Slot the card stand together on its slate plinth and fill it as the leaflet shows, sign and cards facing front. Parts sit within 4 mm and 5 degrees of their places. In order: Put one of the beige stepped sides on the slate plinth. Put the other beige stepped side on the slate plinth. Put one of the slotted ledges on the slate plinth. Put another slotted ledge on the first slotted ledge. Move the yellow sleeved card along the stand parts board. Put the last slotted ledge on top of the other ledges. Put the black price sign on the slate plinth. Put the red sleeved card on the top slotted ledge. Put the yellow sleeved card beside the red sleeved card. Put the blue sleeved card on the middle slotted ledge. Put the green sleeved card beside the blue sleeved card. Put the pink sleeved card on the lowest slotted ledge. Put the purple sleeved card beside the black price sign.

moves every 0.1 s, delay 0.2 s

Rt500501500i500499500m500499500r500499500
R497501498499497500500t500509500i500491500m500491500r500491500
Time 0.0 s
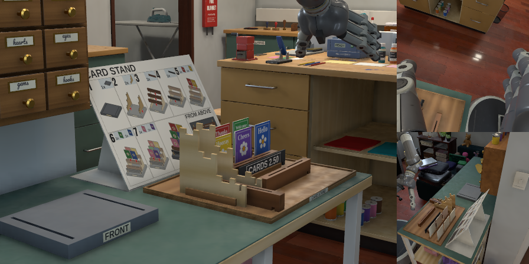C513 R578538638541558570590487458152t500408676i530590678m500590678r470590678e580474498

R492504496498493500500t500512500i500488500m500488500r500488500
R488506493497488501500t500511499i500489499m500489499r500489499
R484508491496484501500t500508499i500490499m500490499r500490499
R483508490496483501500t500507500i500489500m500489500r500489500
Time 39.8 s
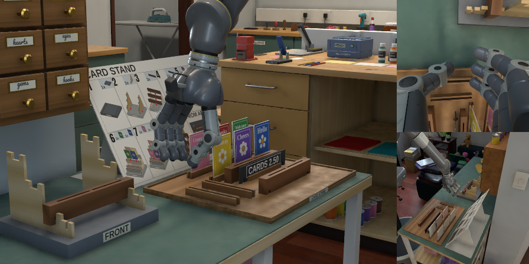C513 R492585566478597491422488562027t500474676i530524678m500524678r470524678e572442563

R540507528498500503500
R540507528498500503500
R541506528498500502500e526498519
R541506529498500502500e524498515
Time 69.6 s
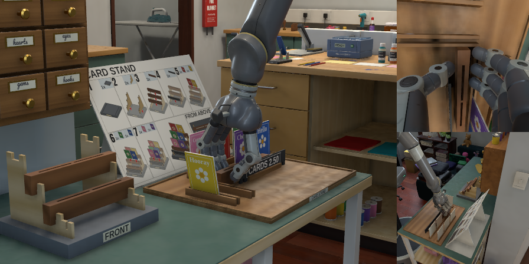C513 R511603600482598505422482560022t500476676i530521678m500521678r470522678e567449573

Rt500505500m500495500r500494500
Rt500501500i500501500m500499500r500499500
Rt500508497i500497498m500496498r500496498
Rt500515493i500493497m500492496r500492496
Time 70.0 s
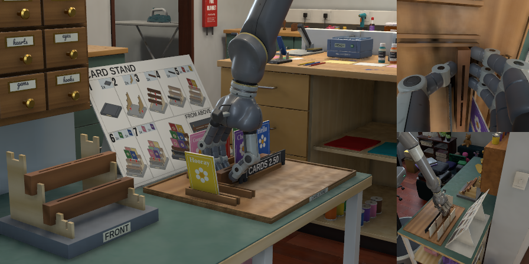C513 R511603600482598505422482560017t500479676i530519678m500519679r470519679e567449574

R500499500t500519491i500490496m500490496r500489495
R500494500t500519491i500490497m500490496r500489496
R500489500t500519492m500489497
R500488500i500490497m500489496r500489496
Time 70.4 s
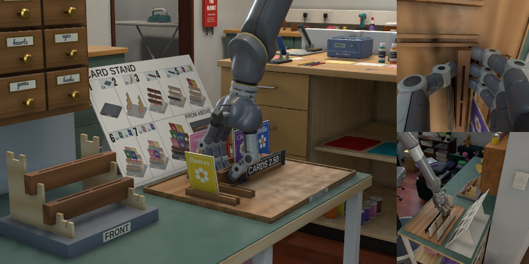C513 R511602600482598505422482560015t500480675i530518677m500518678r470518678e568449573

R500489500t500519492
R500493500
hold
hold
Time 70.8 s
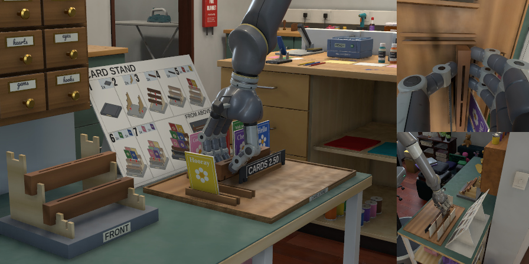C513 R511598600482598505422482560015t500480675i530518677m500518678r470518678e570446572

hold
R500484499
R500468498
R498456495501500500500
R493453491
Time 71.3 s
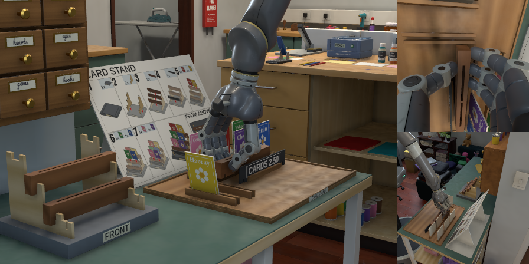C513 R511593600481598505422482560015t500480675i530518677m500518678r470518678e574443568

R480461484
R469473477500500500500
R462486473501500500500
R460494472501500501500
